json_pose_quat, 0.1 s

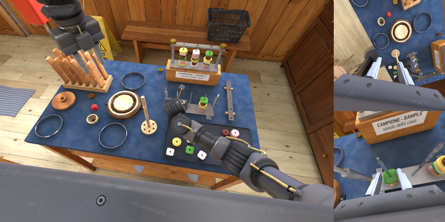R 616 17 67, 71 -2 -71, -3 -100 0, 43. L 467 280 421, 0 0 -100, 78 -62 0, 44. Base. Head 7 58. Camera 119 9 755, 53 6 -85, 12 -99 0
{"right": {"position": [0.616, 0.017, 0.067], "rotation": [0.005, 0.924, -0.013, 0.383], "gripper": 0.043}, "left": {"position": [0.467, 0.280, 0.421], "rotation": [0.000, -0.901, -0.435, 0.000], "gripper": 0.044}, "base": [0.000, 0.000, 0.000], "head": [0.122, 1.012]}

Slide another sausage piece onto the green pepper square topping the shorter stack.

{"right": {"position": [0.605, 0.016, 0.072], "gripper": 0.051}, "head": [0.121, 1.012]}
